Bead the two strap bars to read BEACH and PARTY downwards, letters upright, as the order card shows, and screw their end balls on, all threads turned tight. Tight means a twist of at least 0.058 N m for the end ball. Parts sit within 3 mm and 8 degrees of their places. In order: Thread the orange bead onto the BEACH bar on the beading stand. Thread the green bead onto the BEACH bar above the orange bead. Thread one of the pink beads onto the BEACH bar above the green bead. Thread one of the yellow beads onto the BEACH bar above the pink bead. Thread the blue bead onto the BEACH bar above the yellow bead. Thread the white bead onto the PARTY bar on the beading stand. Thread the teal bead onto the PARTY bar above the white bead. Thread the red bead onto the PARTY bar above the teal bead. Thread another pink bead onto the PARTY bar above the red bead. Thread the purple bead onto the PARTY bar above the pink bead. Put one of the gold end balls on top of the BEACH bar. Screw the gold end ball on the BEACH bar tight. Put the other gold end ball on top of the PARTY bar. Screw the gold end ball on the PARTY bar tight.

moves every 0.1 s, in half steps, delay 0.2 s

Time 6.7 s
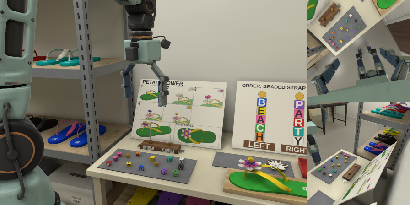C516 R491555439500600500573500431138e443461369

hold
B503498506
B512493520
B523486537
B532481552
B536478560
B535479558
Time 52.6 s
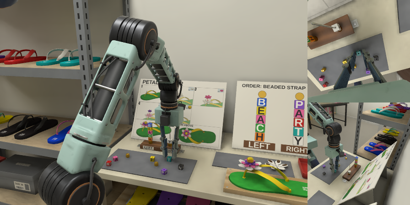C516 R512619480500600500591500458026e489507406

hold
R500500500
R500500500500500500482
hold
hold
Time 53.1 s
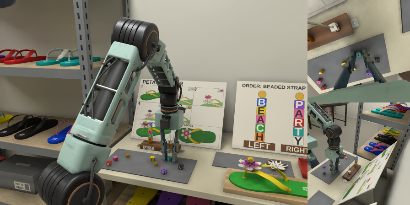C516 R512621479500600500591500458026e489507406

hold
hold
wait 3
R500488500
R501470502
R498442505500498500500
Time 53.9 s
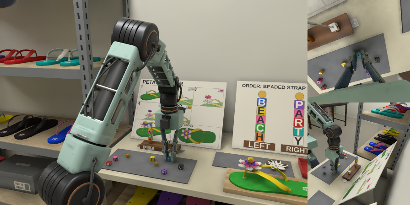C516 R512621479500600500591500458015e489507406

R498422514500496500500
R496412531500494500500
R494412550498494501500
R493414562498494501500
R496422567500492500500
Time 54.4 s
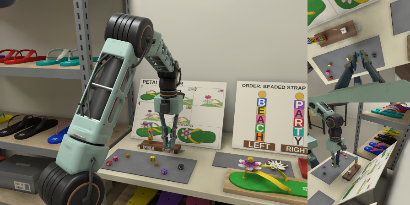C516 R512605483500600500592500460015e486505404

R507448575500492500500
R518478579500494500500
R518508558500496500500
R511520530
R505514511
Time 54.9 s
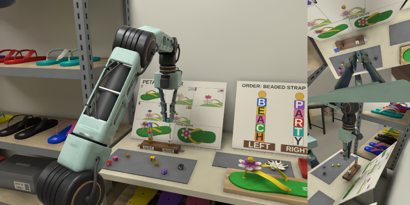C516 R513588502500600499594500466015e489514417

hold
hold
hold
R500508500
R500518500
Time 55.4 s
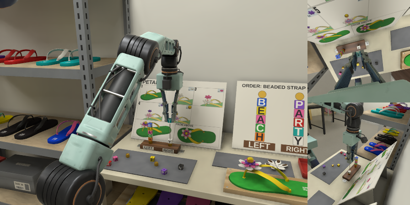C516 R514591506500600500594500467015e490517421

R500532500
R500546500
R500562500
R500572500
R500560500
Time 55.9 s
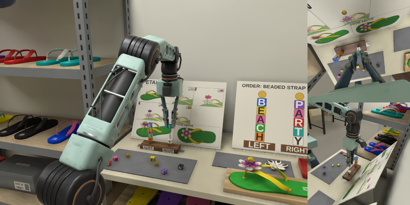C516 R514599506500600500594500467015e490518421

R500538500502500499510
R500516500
hold
hold
hold
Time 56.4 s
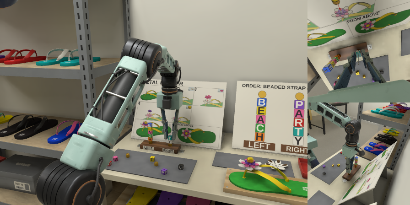C516 R514610506500600500594500467025e492520423

hold
R495500489
R488498472
R476496449500498500500e493460456
R462496434
R437500438500498500500
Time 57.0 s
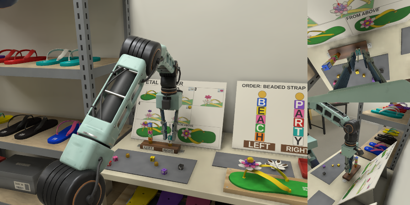C516 R513610503500600500594500467025e491517420

R414504450498496501500
R403506460498496501500
R400508463498496501500
R399508464498496501500
R401508465498496501500
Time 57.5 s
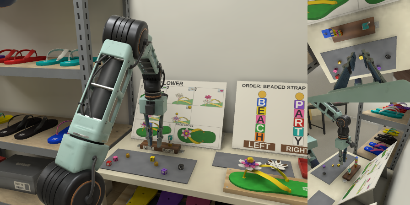C516 R495610488501600501595500469025e482505408

R401508465
R401508465498496501500
R407508467
R417508470501498502500
R440506479501498502500
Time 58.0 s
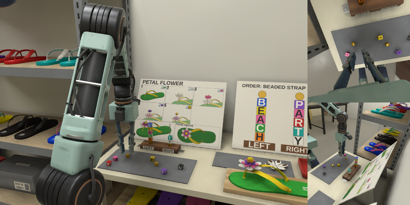C516 R468613478501600500596499473025e471499402

R464502487
R482502496
hold
R500500500
hold
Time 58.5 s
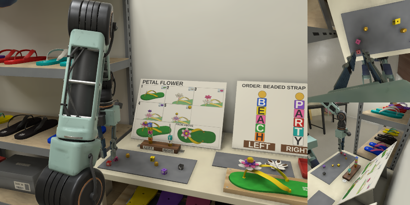C516 R454614473501600501597500474025e466497399

hold
R500508500
R500516500
R500526500
R500530500
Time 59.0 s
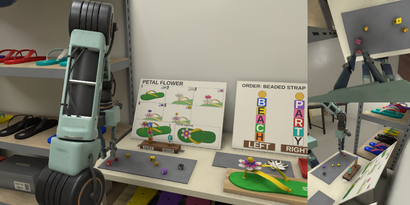C516 R454615473500600500597500474025e466497400

R501526502
R500518500
R500510500
hold
hold
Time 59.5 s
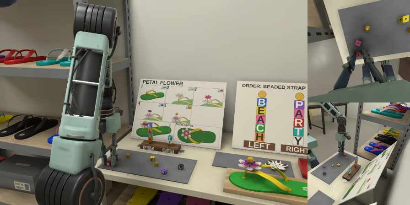C516 R454621473500600500597500474025e467499403

R500500500500500500483
hold
hold
hold
hold
hold
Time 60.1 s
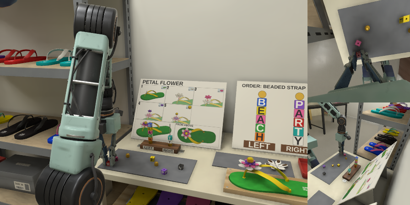C516 R454622473500600500597500474015e467499404

R500486500
R503468501
R513446504
R528432510
R556438521498502501500
R583452530498504501500
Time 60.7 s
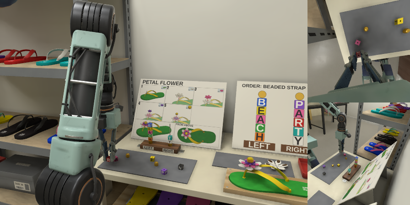C516 R455615474500600501597500474015e466498400

R597462536
R597464536500504500500e537514515
R595462537501504497500e539516518
R595462537
R595462537501502497500
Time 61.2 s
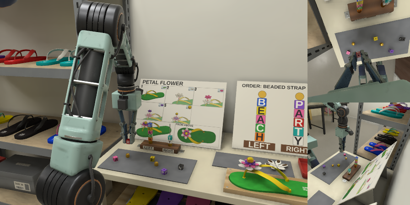C516 R476601482499600500596501471015e472499400

R598464537500504500500
R594464539500504500500
R590468544
R575480558501504497500
R555496568
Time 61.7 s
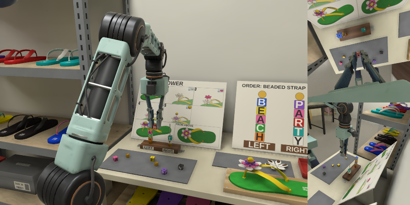C516 R501591492499600500595501469015e483505407

R530512554
R511520530502502499500
R502512513
R500504504502500499500
hold
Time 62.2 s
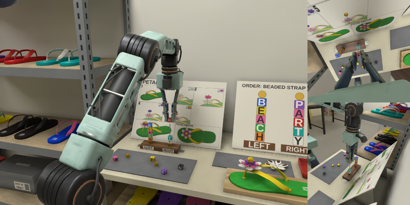C516 R514590505500600499594500467015e490517421

hold
R499506498
R500514500
R500524500
R500534500
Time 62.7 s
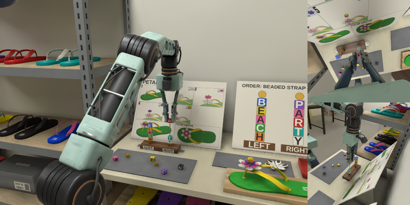C516 R514591505500600500594500467015e490517421

R500548500
R500558500
R500550500
R500530500500500500511
R500512500
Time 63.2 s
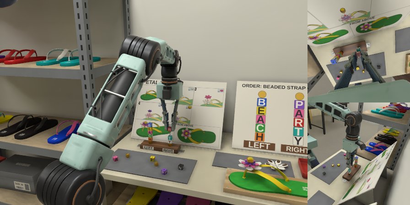C516 R514602505500600500594500467015e491518421

hold
hold
hold
hold
R495500489
R489498474500498500500
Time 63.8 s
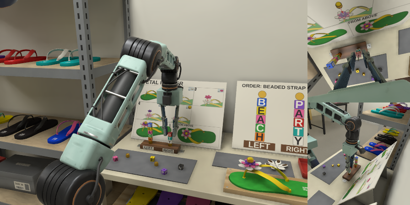C516 R514606505500600500594500467026e492519422

R483496457500490500500
R475496447500482500500
R460500449500474500500
R442504462500466500500e485470463
R431510475498464501500
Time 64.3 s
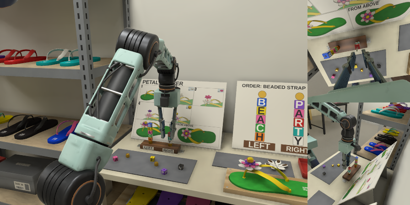C516 R511606497500600500596500474026e489512415

R425512480498464501500
R422514484500464500500
R422514484500464500500
R423512486498462501500
R423512486498462501500
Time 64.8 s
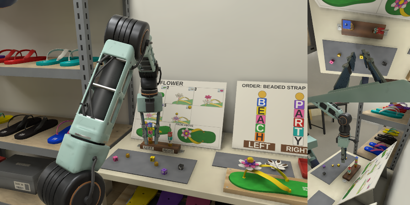C516 R492608490501600501600499506026e484506408

R424512483500464500500
R422512484500464500500
R423512486498464501500
R427512486498466501500
R446510487501474502500
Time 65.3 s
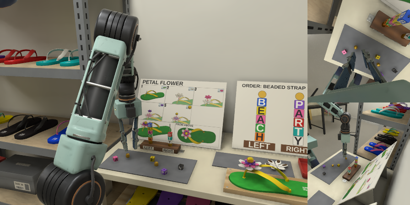C516 R471612485501600500592499540026e478503406

R464506491501484502500
R483504497498492501500
hold
hold
R502498499
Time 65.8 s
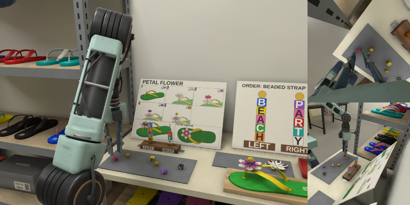C516 R459614483501600500581500558026e475502407

hold
hold
R500508500
R500516500
R501526502
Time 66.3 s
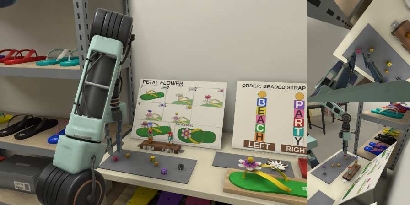C516 R459614483500600500581500558026e475502407

R501530502
R500526500
R500520500
hold
hold
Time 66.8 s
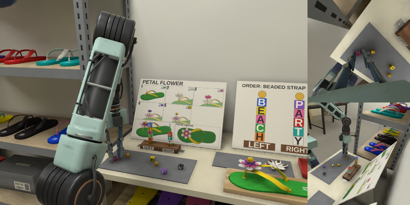C516 R459620483500600499581500558026e477504410

hold
R500500500502500499482
hold
hold
hold
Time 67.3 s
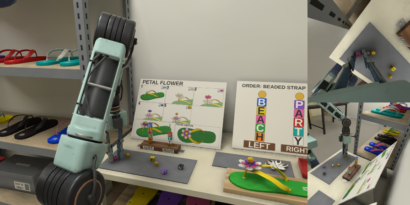C516 R459621483500600500581500558026e477504410

hold
hold
hold
hold
hold
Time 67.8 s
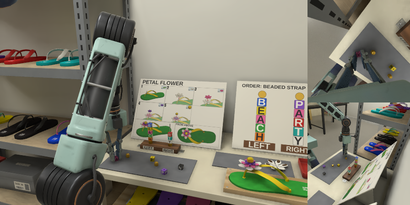C516 R459621483501600500581499558015e476504410

hold
R500488500
R500470500500502500500
R504450500500512500500
R517438503498524501500
R547440509498532501500
R576450517498536501500
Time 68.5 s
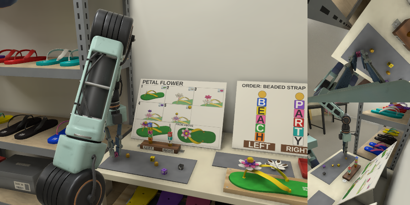C516 R459615483501600501583499555015e475502407

R590456521500536500500
R592460522500538500500
R594460521500538500500e529510503
R594460521500538500500
R593460520500536500500
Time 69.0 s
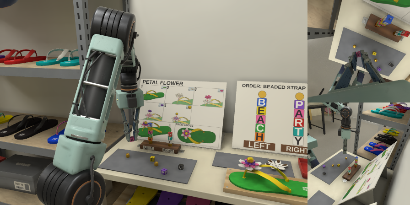C516 R478601487500600500597500525015e478502404

R591460523501536497500
R591464528501538497500
R585468535500536500500
R566482549500534500500
R544498559499532498500
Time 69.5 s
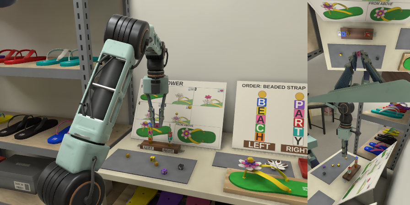C516 R503590494500600500600500490015e485507408

R522512547501522497500
R509520527502510499500
R503512510502504499500
hold
R500500500
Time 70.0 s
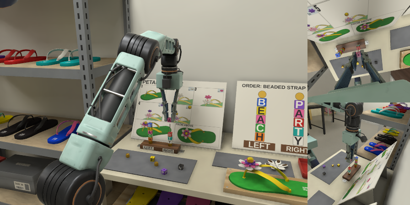C516 R514590505500600499594500467015e490517420

hold
R500502500
R498506501
R498512501
R500518500
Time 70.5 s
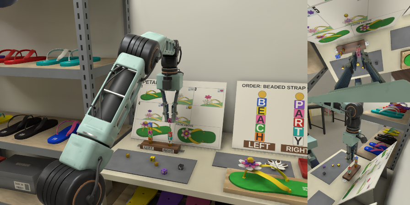C516 R514591505500600500594500467015e490517421

R500522500
R500534500
R500542500
R500536500
R500524500502500499510
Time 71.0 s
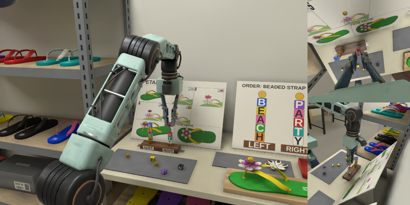C516 R514596505500600500594500467015e491518421

hold
R500502500500500500500
hold
hold
hold
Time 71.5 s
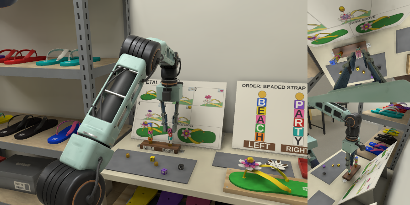C516 R514602505500600500594500467025e491518421

R495500487
R489498470
R480496443500508500500
R475500421500516500500
R478512405500522500500e476446427
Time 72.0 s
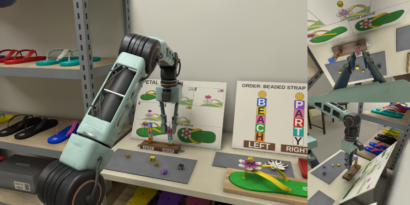C516 R513602502500600500594500467025e490515419

R484526398500524500500
R489534395498526501500
R490534397498526501500
R490534402498526501500
R490530411498524501500
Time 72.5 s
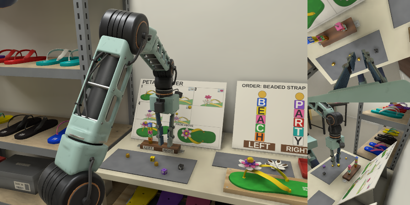C516 R508607477501600501586500449025e483502400

R495522433498518501500
R497514459498510501500
R498506483
R500502496
hold
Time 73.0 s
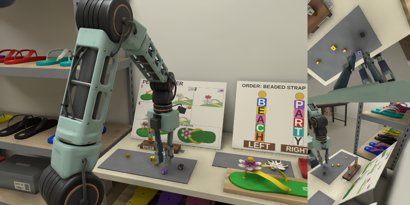C516 R506614457500600501575500434025e475496389

R500500500
hold
R500508500
R500516500
R500526500
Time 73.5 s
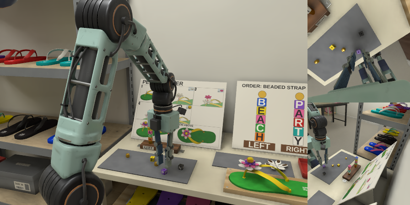C516 R506614456500600500575500434025e475496389

R500528500
R500526500
R501520502
R500510500
hold
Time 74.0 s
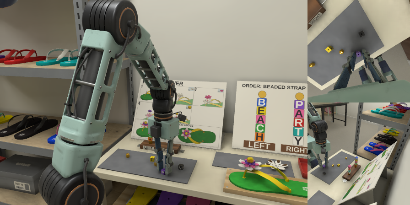C516 R506620456500600500575500434025e478497392

hold
R500500500500500500483
hold
hold
hold
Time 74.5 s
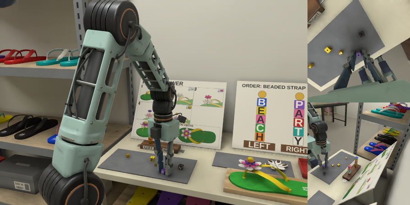C516 R506621456500600500575500434022e478498392

hold
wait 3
R500488500
R498474501
R501450506500494500500
R502432517500488500500
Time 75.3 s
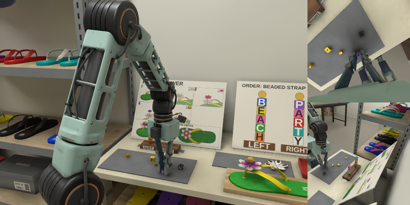C516 R506620456500600500575500434015e478497392

R505430545500484500500
R507440571500484500500
R510448585498482501500
R509450588500482500500
R511450587500482500500
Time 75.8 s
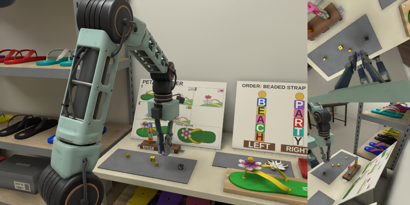C516 R507604465500600500581500442015e476497391

R510452589500482500500
R513456590502482499500e536540558
R514462589502484499500e535546563
R521478584503484501500
R524496578503484501500
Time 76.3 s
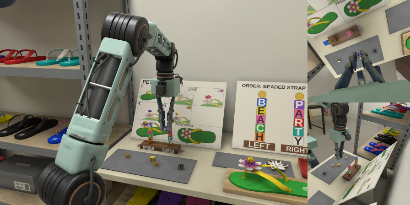C516 R510591489500600499590500457015e485505406

R518514552502490499500
R509520527
R503514510502498499500
hold
hold
